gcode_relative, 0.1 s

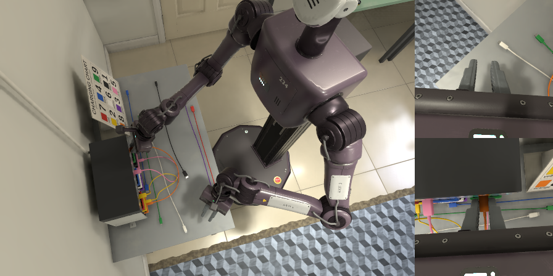R 599 -129 205, 44 -11 -89, -22 -97 1, 14. L 468 219 120, 51 28 -81, 48 -88 0, 21. Base. Camera 566 312 1255, -21 -30 -93, -88 48 4

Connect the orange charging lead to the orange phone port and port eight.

T1 G91 G1 X-0.1 Y0.0 Z0.0 A0.0 B-0.3 C-0.1 S29.1
M100 (base) 0.4 -0.1 0.0
